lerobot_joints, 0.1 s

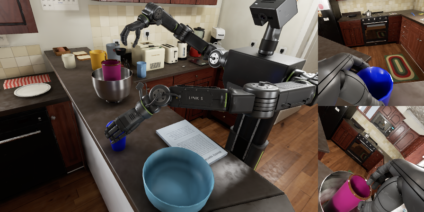R joints 9 103 18 102 95 -62 19, 491 -442 1405, 29 2 -96, 96 -1 29, 32, tips 13 17 104, 17 61 105, 3 61 105, -10 62 102, -23 64 92. L joints 94 -2 -100 46 71 -42 89, 721 -110 1206, 17 -55 -82, -97 -26 -2, 68, tips 13 2 105, 18 -79 106, 3 -77 105, -10 -74 102, -24 -88 86. Torso joints 881. Camera 905 372 1609, -51 -68 -52, -82 58 5
{"right_j1.pos": 9.4, "right_j2.pos": 103.2, "right_j3.pos": 18.1, "right_j4.pos": 102.3, "right_j5.pos": 94.7, "right_j6.pos": -61.6, "right_j7.pos": 18.8, "right_grip.pos": 39, "right_thumb_x.pos": 12.6, "right_thumb_y.pos": 17.1, "right_thumb_z.pos": 104.4, "right_index_x.pos": 17.4, "right_index_y.pos": 61.2, "right_index_z.pos": 105.0, "right_middle_x.pos": 3.4, "right_middle_y.pos": 61.3, "right_middle_z.pos": 104.8, "right_ring_x.pos": -10.2, "right_ring_y.pos": 62.0, "right_ring_z.pos": 101.9, "right_little_x.pos": -22.7, "right_little_y.pos": 64.0, "right_little_z.pos": 91.9, "left_j1.pos": 94.4, "left_j2.pos": -2.4, "left_j3.pos": -100.3, "left_j4.pos": 45.9, "left_j5.pos": 70.6, "left_j6.pos": -42.1, "left_j7.pos": 88.6, "left_grip.pos": 84, "left_thumb_x.pos": 12.7, "left_thumb_y.pos": 2.5, "left_thumb_z.pos": 105.5, "left_index_x.pos": 17.9, "left_index_y.pos": -78.6, "left_index_z.pos": 105.6, "left_middle_x.pos": 3.4, "left_middle_y.pos": -77.1, "left_middle_z.pos": 105.3, "left_ring_x.pos": -10.4, "left_ring_y.pos": -73.6, "left_ring_z.pos": 102.0, "left_little_x.pos": -23.8, "left_little_y.pos": -87.8, "left_little_z.pos": 85.5, "t1.pos": 881.4}

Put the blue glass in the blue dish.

{"right_j1.pos": 9.2, "right_j2.pos": 103.3, "right_j3.pos": 18.1, "right_j4.pos": 102.2, "right_j5.pos": 94.8, "right_j6.pos": -61.5, "right_j7.pos": 18.8, "right_grip.pos": 39, "right_thumb_x.pos": 13.2, "right_thumb_y.pos": 16.7, "right_thumb_z.pos": 104.4, "right_index_x.pos": 17.4, "right_index_y.pos": 61.1, "right_index_z.pos": 105.0, "right_middle_x.pos": 4.2, "right_middle_y.pos": 61.4, "right_middle_z.pos": 105.0, "right_ring_x.pos": -10.1, "right_ring_y.pos": 61.5, "right_ring_z.pos": 101.8, "right_little_x.pos": -22.7, "right_little_y.pos": 64.2, "right_little_z.pos": 91.8, "left_j1.pos": 94.3, "left_j2.pos": -2.6, "left_j3.pos": -100.2, "left_j4.pos": 45.3, "left_j5.pos": 70.9, "left_j6.pos": -42.1, "left_j7.pos": 88.1, "left_grip.pos": 61, "left_thumb_x.pos": 13.5, "left_thumb_y.pos": -19.6, "left_thumb_z.pos": 107.5, "left_index_x.pos": 16.9, "left_index_y.pos": -65.6, "left_index_z.pos": 106.6, "left_middle_x.pos": 3.4, "left_middle_y.pos": -67.1, "left_middle_z.pos": 104.3, "left_ring_x.pos": -10.4, "left_ring_y.pos": -73.8, "left_ring_z.pos": 102.0, "left_little_x.pos": -23.8, "left_little_y.pos": -86.7, "left_little_z.pos": 86.4, "t1.pos": 881.4}
